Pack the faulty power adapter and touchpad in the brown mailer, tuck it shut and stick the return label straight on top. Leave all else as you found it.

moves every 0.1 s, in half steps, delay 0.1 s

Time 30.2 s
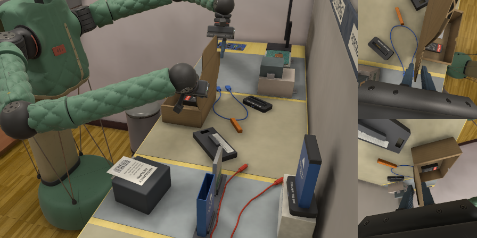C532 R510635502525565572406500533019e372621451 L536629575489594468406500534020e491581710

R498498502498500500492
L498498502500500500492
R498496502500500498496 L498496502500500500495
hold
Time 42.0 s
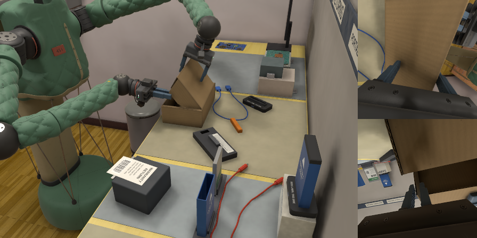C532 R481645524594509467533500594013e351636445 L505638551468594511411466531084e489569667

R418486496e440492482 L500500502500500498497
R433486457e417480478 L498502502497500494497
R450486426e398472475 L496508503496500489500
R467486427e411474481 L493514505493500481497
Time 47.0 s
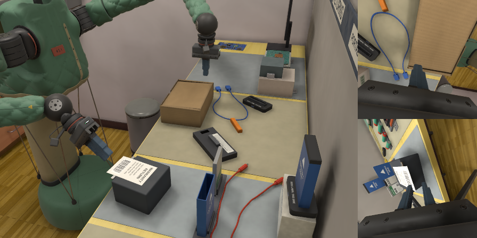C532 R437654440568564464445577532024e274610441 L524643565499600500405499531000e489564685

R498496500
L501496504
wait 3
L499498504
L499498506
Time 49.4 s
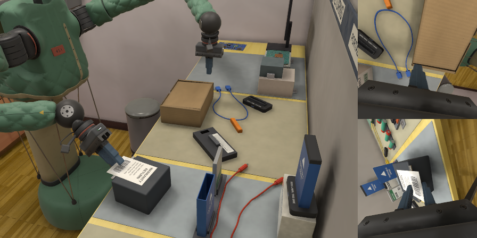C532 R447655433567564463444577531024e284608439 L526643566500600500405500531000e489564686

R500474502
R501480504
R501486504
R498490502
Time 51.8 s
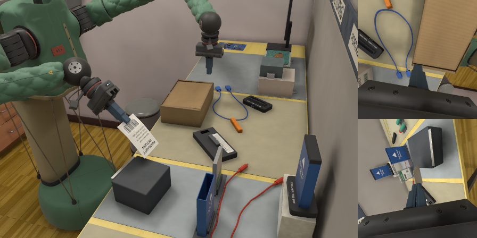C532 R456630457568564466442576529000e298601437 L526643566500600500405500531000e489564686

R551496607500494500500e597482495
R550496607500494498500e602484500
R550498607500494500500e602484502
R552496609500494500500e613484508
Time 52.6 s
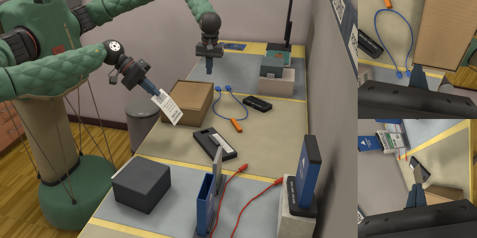C532 R478630500571564471440576524000e338594440 L526643566500600500405500531000e489564686

R550496607500494500500e613490531
R550496609500494498500e616490538
R552496609500494498500
R549498605500494500500
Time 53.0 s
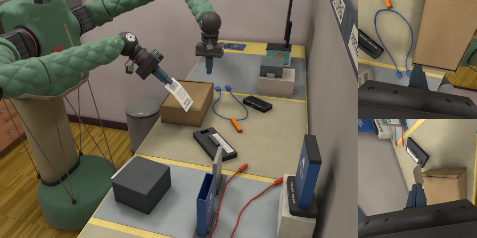C532 R488630522572564474440577521000e360590447 L526643566500600500405500531000e489564686

R550498607
R546496597500496500500e601496551
R543496592500494500500e593494553
R530496566e564496537
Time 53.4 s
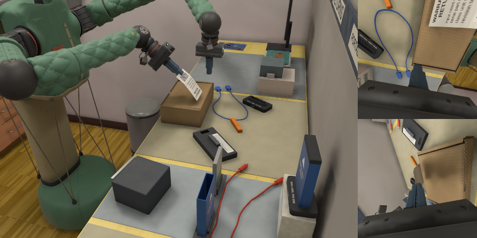C532 R498630542573564477438576519000e380588457 L526643566500600500405500531000e489564686

R516498542e541504523
R505496519e522510512
hold
hold
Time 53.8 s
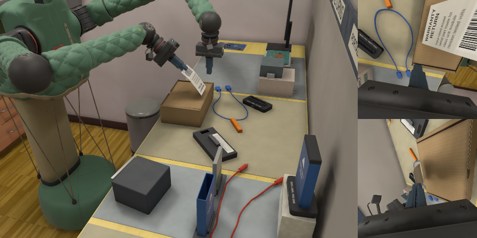C532 R501630548573564477438576519000e385588460 L526643566500600500405500531000e489564686

hold
R498498502
hold
hold
R496498501
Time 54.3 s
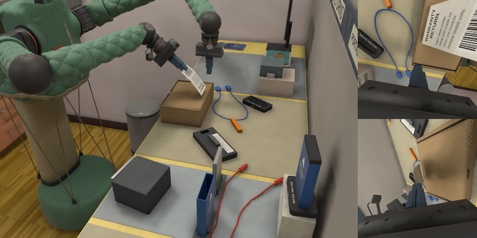C532 R501630548573564477438576519000e385588460 L526643566500600500405500531000e489564686

hold
R498498500
hold
hold
R498502500 L495498497
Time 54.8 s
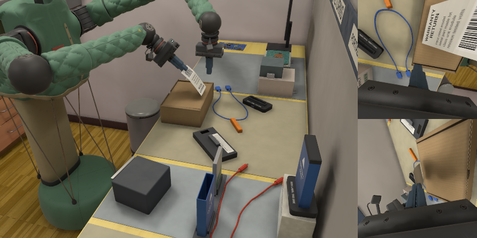C532 R501630548573564477438576519000e385588460 L526643566500600500405500531000e489564686

R498508500 L492500491
R496518501 L487504482
R492526503 L483508475
R487532504 L480510469500498500500
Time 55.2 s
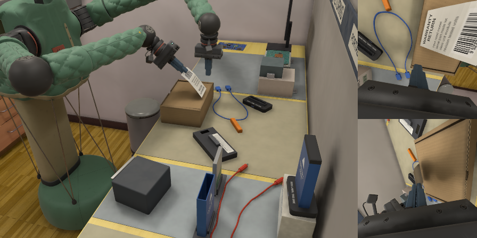C532 R500634548573565477438576519000e385591460 L524644563500600500405500531000e489564683

R479532508 L480510467
R475532508 L478512467
R473530509e499522496 L478512467
R477528508e499518496 L478512467
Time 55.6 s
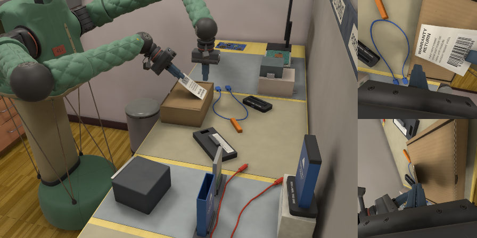C532 R496641549573564477438576519000e384594459 L520647555500600500405500530000e489566676

R481526507e502520498 L478512467
R485526507e504526499 L478514465
R487524506e504524499 L480512467500498498500
R491522504e502520498 L479512471
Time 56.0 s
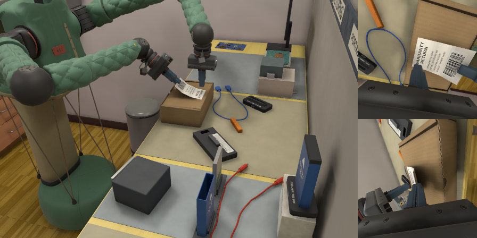C532 R493647550573564477438576519000e384597458 L516650548500600500405500530000e489567670

R492518503e504516501 L479514475
R494514503 L483516485
R495508505 L486518492
R497502505 L492520501
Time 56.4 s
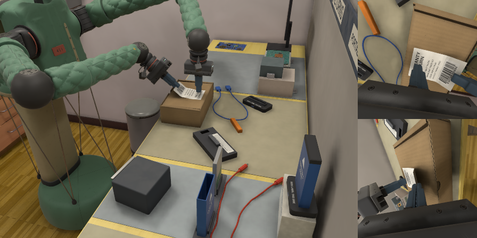C532 R492651550573564477438577519000e384599458 L513654544500600500404500529000e489568666

L494518503
L498512502
L498506502
hold
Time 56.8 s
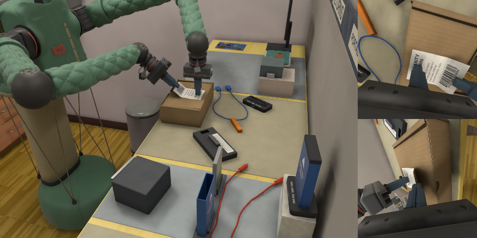C532 R492651550573564477439577519000e384599458 L512656544501600500404501529000e489569665

hold
R498498502500500500510
R498496502500500500509 L498504502
R495496505
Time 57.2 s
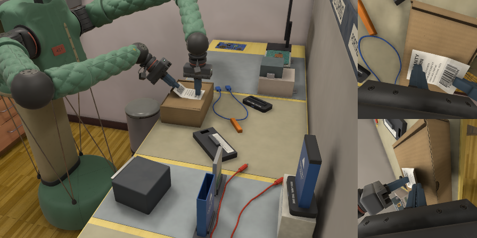C532 R492651550573564477439577519008e384599458 L512656544501600500404501529000e489569665

R487494506500500500503
R475492507
R463488507500500500515
R444482504
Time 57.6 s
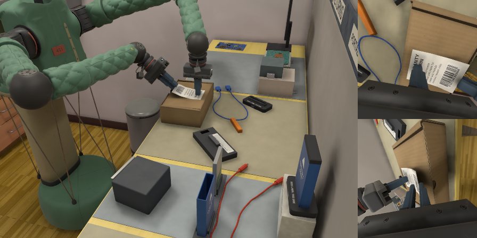C532 R487650551573564477439577519023e382599457 L512656544500600500404500529000e489569665

R429478500500500500518e464490480 L498502502
R415474493e451488474 L498494502e500508486
R409470490500500500514e442490470 L492484503e498500490
R415470489e442492472 L466480512e498490500
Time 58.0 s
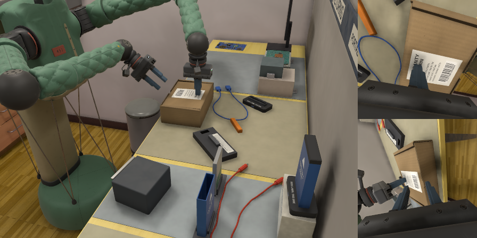C532 R471645549573564478439577519056e372596452 L512656544500600500404500529000e489568665

R425476491500500500504e449494477 L441484521
R446482495 L445494522
R467488500 L468504514
R486496500 L489518508
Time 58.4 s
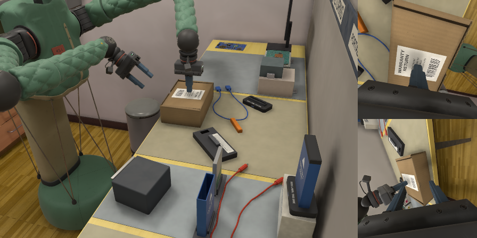C532 R459641547574564478439577519060e364594448 L502654547501600500404501529000e488565669

R496498501 L498522502
L500514502
hold
hold
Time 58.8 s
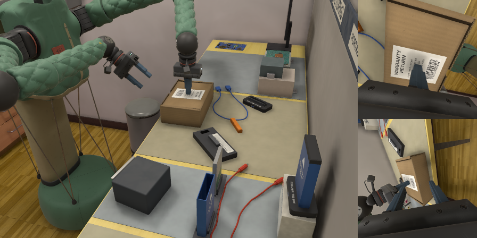C532 R459642547573564478439577519060e364594448 L502657547500600500404500529000e489566669

hold
R500498502
hold
hold
hold
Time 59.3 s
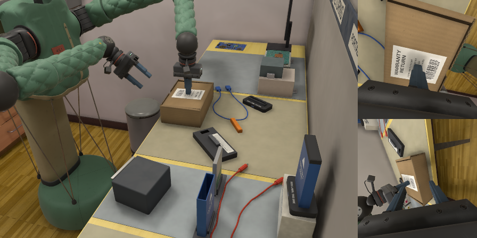C532 R459642547573564478439577519060e364595448 L502657547501600500404501529000e489566669

L498494502
L492484503
L468480512
L443482520
L445494520
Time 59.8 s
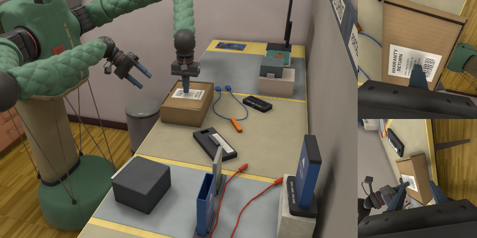C532 R459642547573564478439577519060e364594448 L497655549500600500404500529000e488564671

L466504512
L485516507e504514489
L496520503e504514487
L498514502
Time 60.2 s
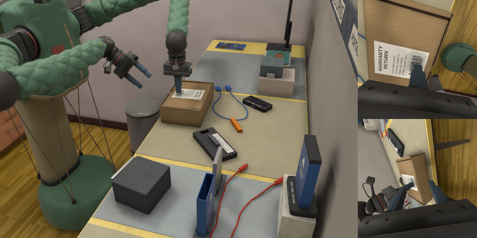C532 R459642547573564478439577519060e364595448 L492657550500600500404500529000e488563671

hold
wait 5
L499504504
L499494504
L499480508500500502524
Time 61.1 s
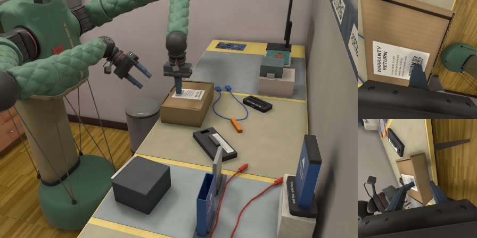C532 R459642547573564478439577519060e364595448 L492657550501600500404500529000e488563671

L504452520
L508430533500500500540
L512420547500500500533
L513424552500500500527e492478546
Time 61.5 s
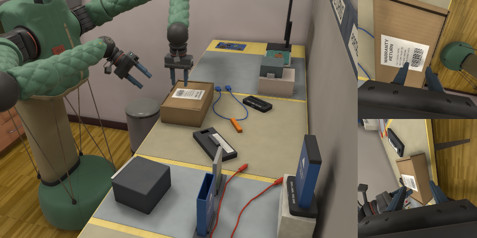C532 R459642547573564478439577519060e364594448 L494645556500600500404500529057e487559679

L512440545e494484536
L507462529e497494519
L505482515
L501494506
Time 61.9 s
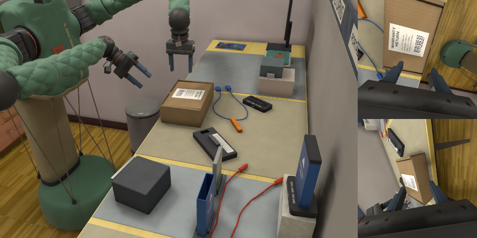C532 R459642547573564478439577519060e363595448 L496637562500600500404500529070e485555686

hold
hold
hold
hold
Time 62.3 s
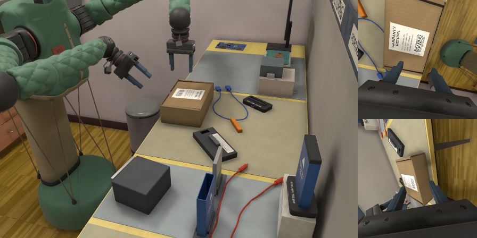C532 R459642547573564478439577519060e363595448 L496637562500600500404500529070e485555686

R499496504
R499496504
R499496504
hold
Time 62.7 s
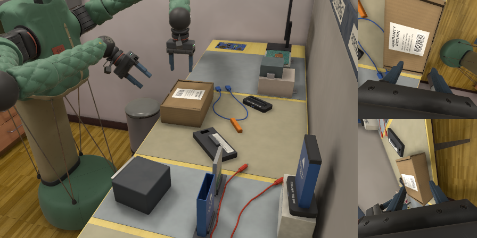C532 R459641547573564478439577519060e364594448 L496637562500600500404500529070e485555686

hold
hold
hold
hold
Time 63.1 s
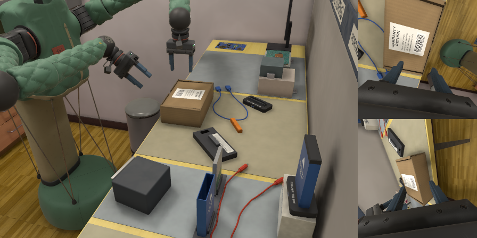C532 R459641547573564478439577519060e364594448 L496637562500600500404500529070e485555686

done
